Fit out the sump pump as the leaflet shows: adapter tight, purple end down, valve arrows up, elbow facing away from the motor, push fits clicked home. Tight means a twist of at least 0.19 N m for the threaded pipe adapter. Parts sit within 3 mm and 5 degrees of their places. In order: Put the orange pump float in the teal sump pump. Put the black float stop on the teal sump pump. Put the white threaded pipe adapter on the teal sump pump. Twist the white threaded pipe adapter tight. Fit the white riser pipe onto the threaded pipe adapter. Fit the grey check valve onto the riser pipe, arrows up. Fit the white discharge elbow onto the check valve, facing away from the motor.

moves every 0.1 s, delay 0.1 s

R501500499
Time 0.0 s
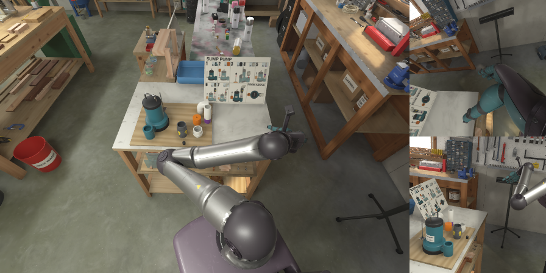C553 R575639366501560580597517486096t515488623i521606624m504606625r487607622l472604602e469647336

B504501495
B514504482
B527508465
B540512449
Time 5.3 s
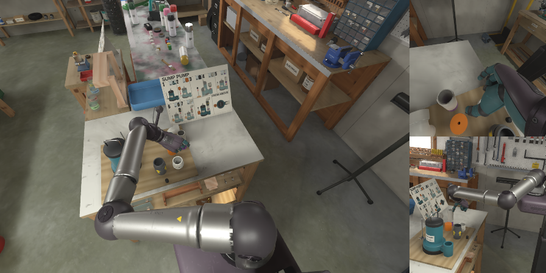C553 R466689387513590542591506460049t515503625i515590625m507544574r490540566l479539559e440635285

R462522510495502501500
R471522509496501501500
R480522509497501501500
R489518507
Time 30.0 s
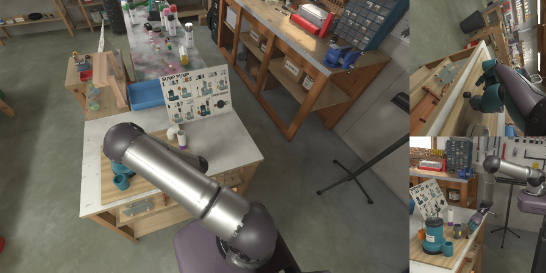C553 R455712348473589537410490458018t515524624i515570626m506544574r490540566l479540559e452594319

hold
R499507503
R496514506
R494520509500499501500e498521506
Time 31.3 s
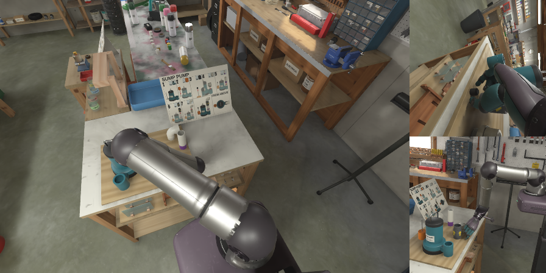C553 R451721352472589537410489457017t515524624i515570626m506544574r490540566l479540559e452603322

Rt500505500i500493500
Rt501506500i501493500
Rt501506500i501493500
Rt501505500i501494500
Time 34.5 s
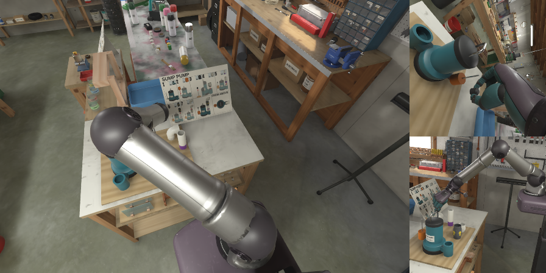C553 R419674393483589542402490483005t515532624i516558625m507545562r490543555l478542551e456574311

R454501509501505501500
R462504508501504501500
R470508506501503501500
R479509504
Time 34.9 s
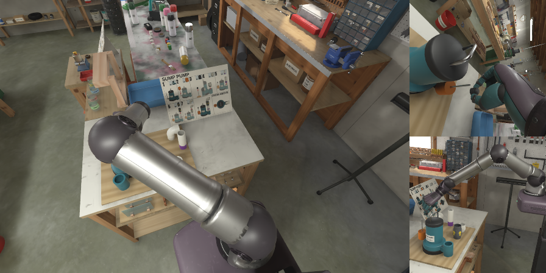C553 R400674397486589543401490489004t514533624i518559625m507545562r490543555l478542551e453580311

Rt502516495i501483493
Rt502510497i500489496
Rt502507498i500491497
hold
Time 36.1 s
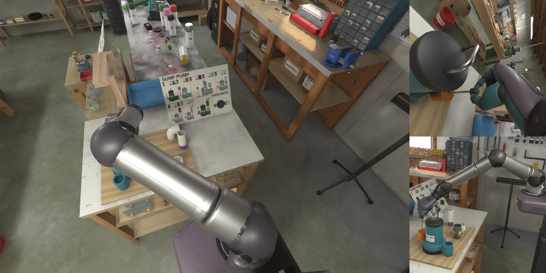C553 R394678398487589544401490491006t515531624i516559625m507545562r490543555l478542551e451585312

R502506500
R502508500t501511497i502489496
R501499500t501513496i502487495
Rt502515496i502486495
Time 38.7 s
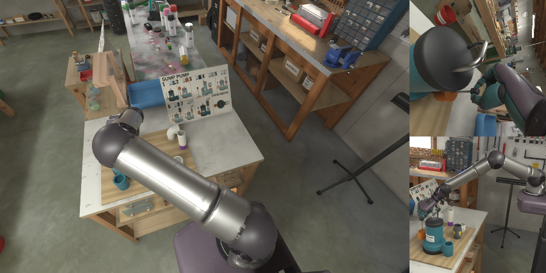C553 R395682399488589544401491491005t514532624i516559625m507545562r490543555l478542551e451587313

Rt502510497i502488496
R501499500500500500500t503513496i503485495
Rt503514496
hold
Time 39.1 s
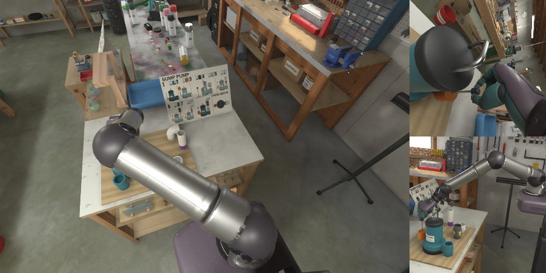C553 R394682399488589544401491491005t514533624i516559625m507545562r490543555l478542551e451587313

R502500499
hold
hold
R502503499t502515495i501484494
R502505499t503517494i502482493
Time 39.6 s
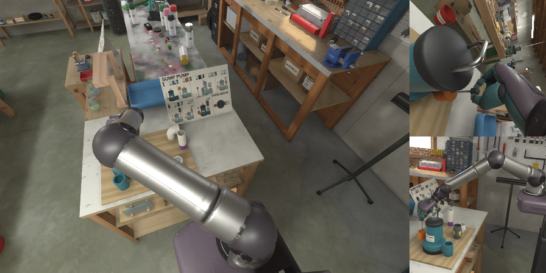C553 R394682399488589544401491491005t514533624i517559625m507545562r490543555l478542551e451587313

Rt503519493i503480492
Rt503518494
hold
Rt504518494
hold
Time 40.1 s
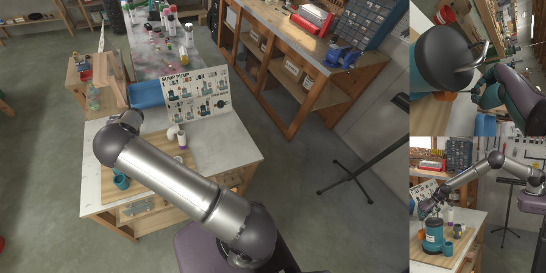C553 R394683399488589544401491491004t514533624i516559625m507545562r490543555l478542551e451587313

hold
R502505499
R502506498
hold
R502506499
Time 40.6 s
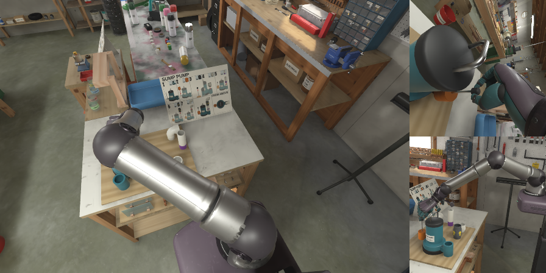C553 R394683399488589544401491491004t514533624i516559625m507545562r490543555l478542551e451588313

hold
hold
R502505499
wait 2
R502502499i503481493
R502499499t504517495i503482493
R502497499
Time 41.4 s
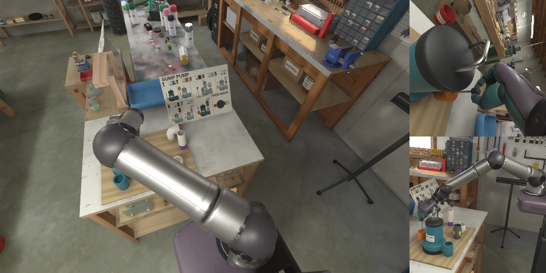C553 R394683399488589544401491491004t514533624i516559625m507545562r490543555l478542551e450588313

R502496499
R502496499
Rt503513496i502485495
Rt502508498i501490497
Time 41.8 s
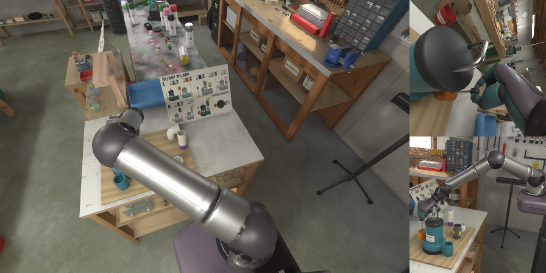C553 R395682399488589544401491491004t515533624i516559625m507545562r490543555l478542551e451587313

Rt502510497i502488496
Rt502511496i502486495
Rt502513495i503484494
Rt502515495i503483493
Rt502516495i503482493
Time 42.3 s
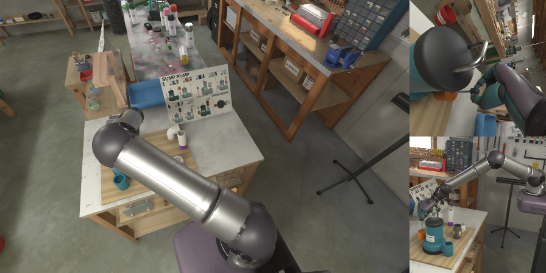C553 R395682399488589544401491491005t515533624i516559626m507545562r490543555l478542551e451587313

R502498498
R502499498i503483494
R502500498t501508498i501491497
Rt500499500i500499500
Rt500498500i500502500
Rt501496500i500504500
hold
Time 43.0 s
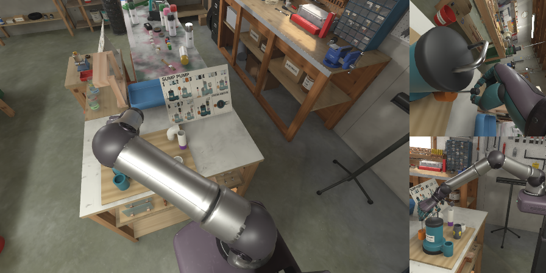C553 R395682398488589544401491491008t515531624i515561626m507545562r490543555l478542551e451587313

hold
Ri500502500m500500502r500499502l500499501
Rm500499507r500498506l500498505
Rt499500500m500499505r500498504l500499504
Rm499499507r500499507l500500504
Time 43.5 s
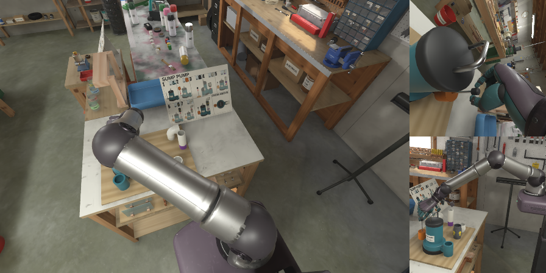C553 R395682398488589544401491491012t516528624i516565626m507545565r490542558l478540552e451587313

Rm499500505r500499505l501499504
Rm500500505r500499505l501499504
Rr500500502
Rm500500502r500500501
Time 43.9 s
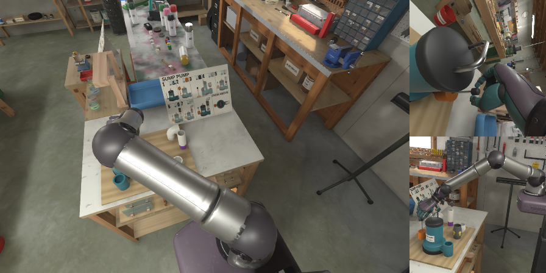C553 R395682398488589544401491491012t515528624i516565626m506544573r490540566l478539559e451587313

R503497499500499500500t500494500i499506499
R509487496500496498500t500483500i499518499
R517476494500491496500t500478500i499523500
R528469494500483492500
R538470497500476489500
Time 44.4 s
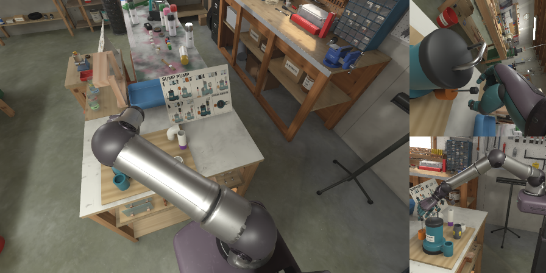C553 R397679398488589544401493487034t515513624i515582625m506544574r490540566l478539559e452584312

R545473502500470487500
R548476504500468486500
R550477505500467486500
R550477505500467486500
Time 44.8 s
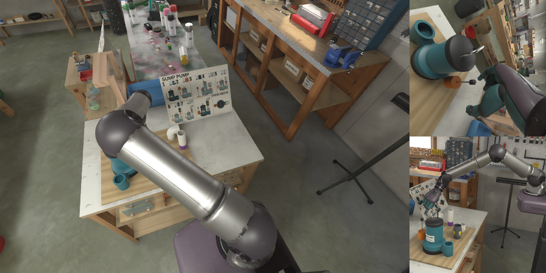C553 R409670397487590541409506458047t515505624i515589626m506544574r490540566l479539559e456578315

R549478505500467486500
R549480504500467486500
R547486501500466487500
R544493497499466488500
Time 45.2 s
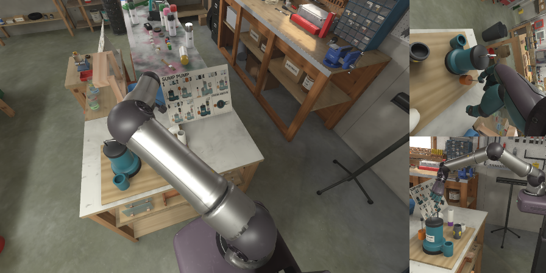C553 R425663399487592537433519428047t515505624i515589626m506544574r490540566l479539559e461577321

R540503492499466488500
R537512488500466488500
R534521482500466489500
R531527478500466489500
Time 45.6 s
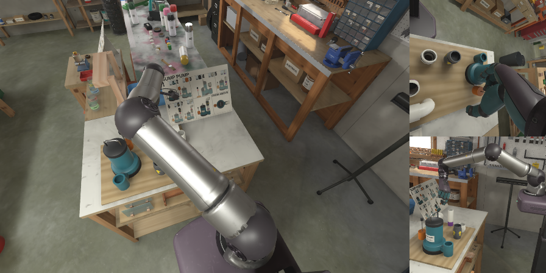C553 R438663397486594531468526409047t515505624i515589626m506544574r490540566l479539559e462579324

R530532475500466490500
R529534474501465490500
R529535474501465491500
R529534474501465491500
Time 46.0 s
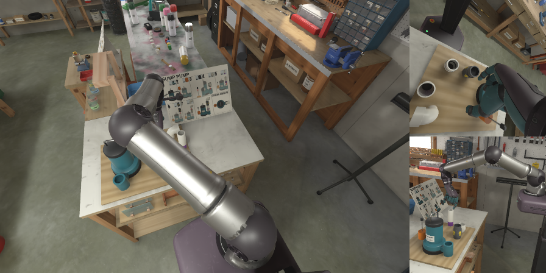C553 R448673389486595527509528404047t515505624i515589626m506544574r490540566l479539559e458582321

R528533475501466491500e481514478
R527533475501467492500e481514476
R525532476501469493500
R524530478501472494500
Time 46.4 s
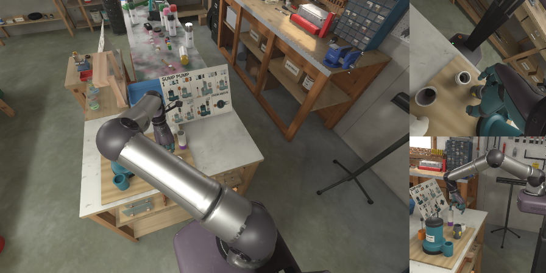C553 R456683382485596523543527414047t515505624i515589626m506544574r490540566l479539559e452586314

R521528482501475495500
R518528485500478495500
R512527489500483496500
R508525493500488497500
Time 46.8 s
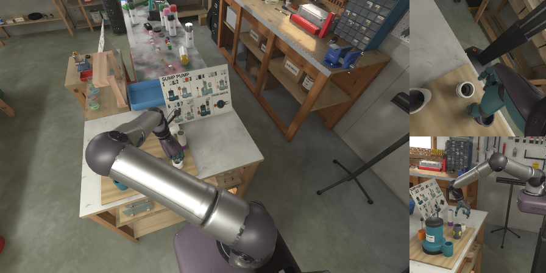C553 R464695375485597518572523435047t515505624i515589625m506544574r490540566l479539559e448589308

R505517497
hold
R502502499
hold
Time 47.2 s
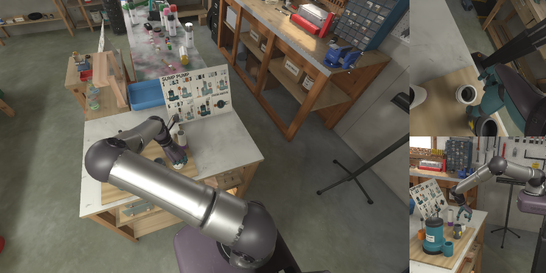C553 R466702373486598517580521443047t515505624i515589625m506544574r490540566l479539559e446593307

hold
hold
R500508501
R499516502
R498523503
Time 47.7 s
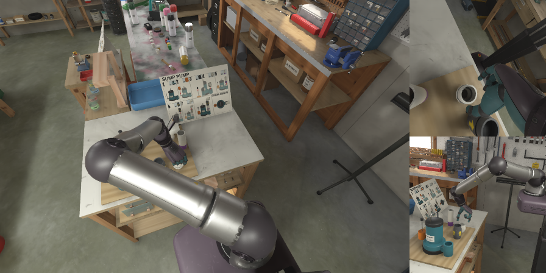C553 R465703373486598517579521443047t515505624i515589625m506544574r490540566l479539559e446594307

R497524504501500501500
R498521503
R499517502
R500510501
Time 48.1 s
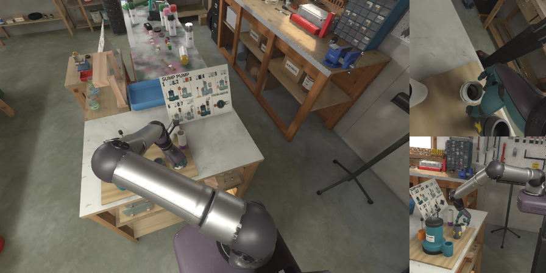C553 R464711375485597517579522443047t515505624i515589625m506544574r490540566l479539559e446599309

hold
R501501500
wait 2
Rt500513500i500489500
hold
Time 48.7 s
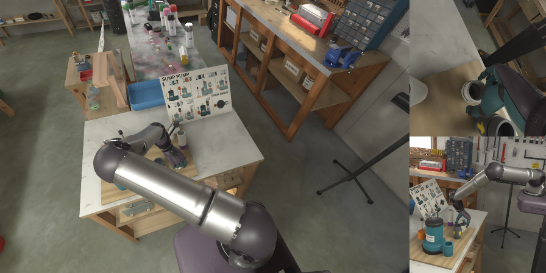C553 R464713375485597517579522443047t515505624i515589625m506544574r490540566l479539559e446601310

Rt500512500i500489500
Rt501502500i501497500
Rt501506499i501493499m500500498r500500498l500500499
Rt501508499i501492499m500500497r500500497l501500498
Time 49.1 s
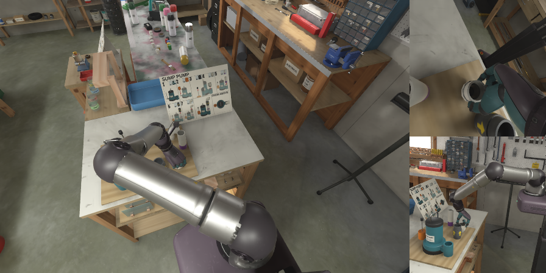C553 R464713375485597517579522443032t515515624i514580626m506544574r490540566l479539559e446601310

Rt500512499i501489499m500500497r500500497l501500497
Rt500513499i501487499m500500497r500500497
Rt500514498i501486498m500500497r500500497l500501498
Rt501515498i502484498m500500497l500501498
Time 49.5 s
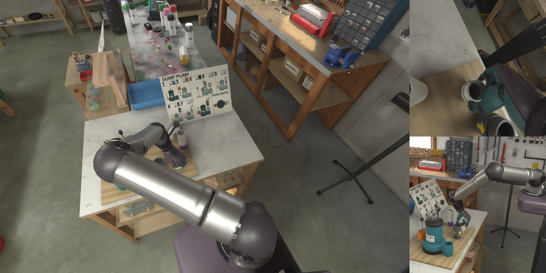C553 R464713375485597517579522443031t515516624i515579626m506544571r490540563l479539556e446601310

Rt501517497i502483497m500500497r500501498
Rt501518497i502482497m500500497r500501498l500501498
R501498499500499500500t502519497i502481497r500501498
R501485500500495500500t502520496i502480496m500501498r500501498
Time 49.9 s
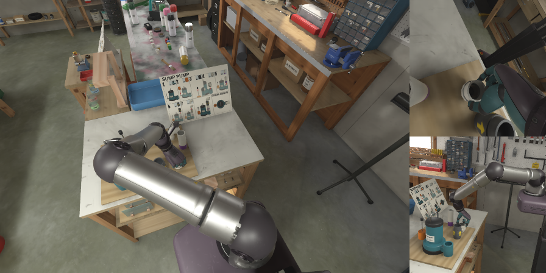C553 R464712375485597517579522443030t515516624i515578625m506544567r490541560l478540554e446601310

R501469500499490499500t502521496i502479496r500501498l500501499
R501451500499485498500t501522495i502477495m500501498
R501440499499481497500
R499433499499478497500t502523495i503476495r500501498l500500499
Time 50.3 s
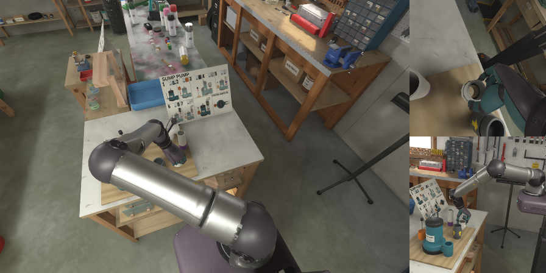C553 R464705375485598515584521451030t515517624i515578625m506545565r490542558l478542552e445596307

R495432497499476498500e500466464
R483438493499473498500e496478456
R469447487499470498500e493488450
R454463481499470498500e493495451
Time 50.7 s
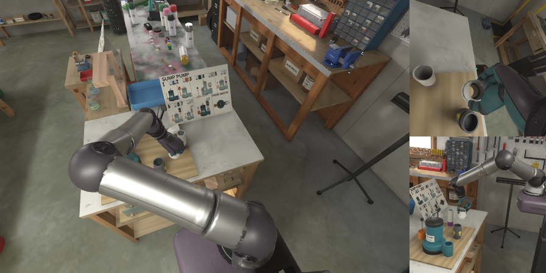C553 R462683374484598510595518475030t515517624i516578626m506545564r490543556l478542551e445584296

R444478477499471499500e491506453
R439493475499472499500e492511459
R438502474500473500500
R438509474500474500500
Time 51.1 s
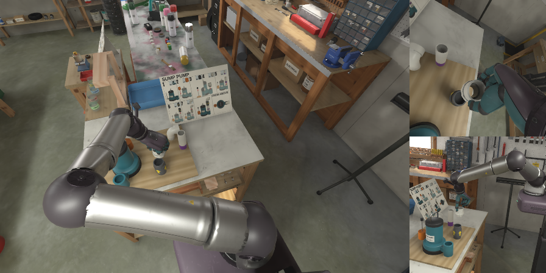C553 R445674367483599503598517508030t515517624i516578626m506545564r490543556l478542551e443584281

R439514474500474501500
R440519475499474502500
R443522476499475502500e494524480
R447523478499477502500e493528484
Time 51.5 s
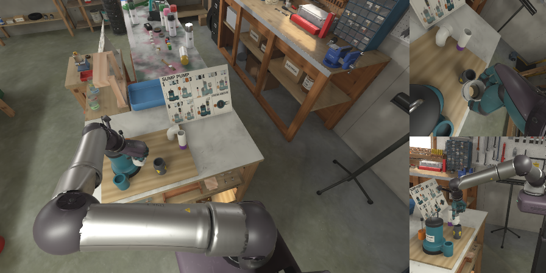C553 R424678359483599497591517537030t515517624i516578626m506545564r490543556l478542551e442588272

R452523479500479502500
R459522482500482502500
R465521485500484503500
R473520488500487502500
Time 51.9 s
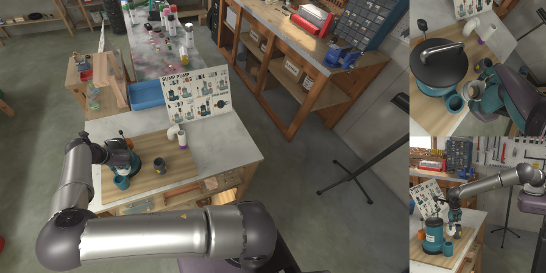C553 R407686352483598492579518559030t515517624i516578626m506545564r490543556l478542551e440596268

R480518491500490502500
R489512494
hold
hold
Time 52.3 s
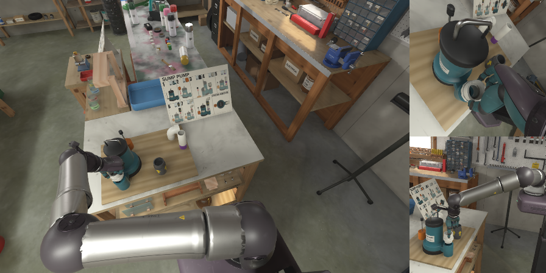C553 R399692349482598490571520568030t515517624i516578626m506545564r490543556l478542551e439600267

hold
R502499500
hold
R502499500
Rt503523495i501476495m500500499
hold
R502499500
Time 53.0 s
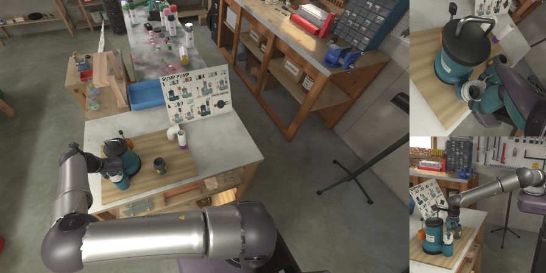C553 R398693348482598490570520568030t515517624i515578625m506545563r490543556l478542551e439601267

hold
hold
R502500499
R503501498501500499500
R502502498
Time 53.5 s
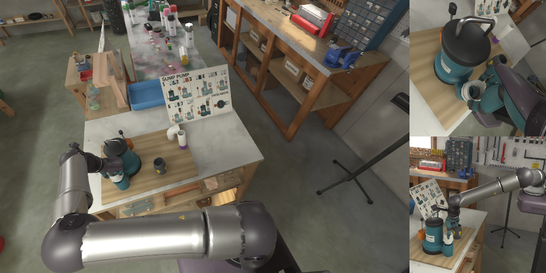C553 R398693348482598490570520568030t517517624i514578625m506545563r490543556l478542551e439601267

R502501499t500523495i504476495
hold
hold
hold
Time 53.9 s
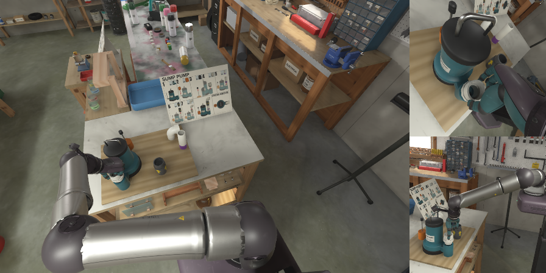C553 R399694348483598491570519569030t516517624i515578625m506545563r490543556l478542551e439602267

R501499499
R501500499
R501502499
R501505499
R501506500
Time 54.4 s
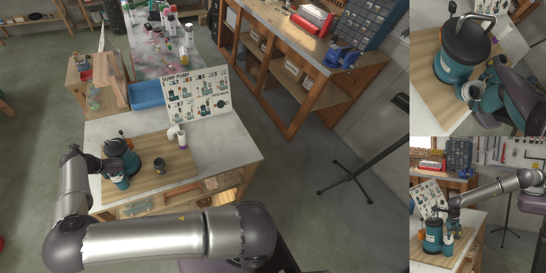C553 R399694348483598491570519569030t516517624i515578625m506545563r490543556l478542551e439602267

R501506500
R502506500
R502506499
R502506499
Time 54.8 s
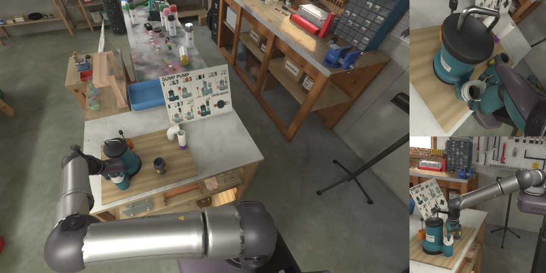C553 R399696348483598491570519569030t516517624i515578625m506545563r490543556l478542551e439603267

hold
R501499499
R501499500
hold
hold
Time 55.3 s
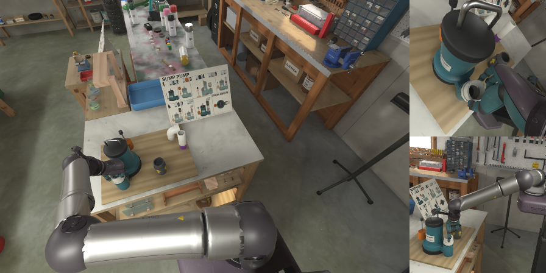C553 R399698348483598491570519569030t516517624i515578625m506545563r490543556l478542551e438604267

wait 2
R501499499500513500500t500523495
R501499499500529500500
R501500498500549501500
R501500498500562501500
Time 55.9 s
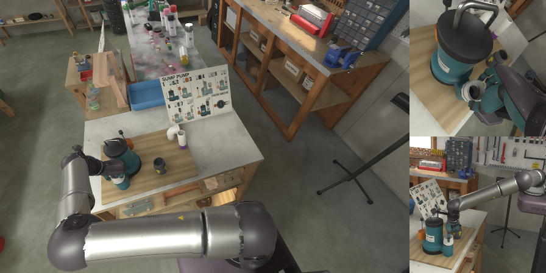C553 R398697348482598493578518560030t514517624i515578625m506545563r490543556l478542551e438606269

R500500497500570501500
R500500497499573500500t504523495
R499500497499574501500
R499500498499575501500
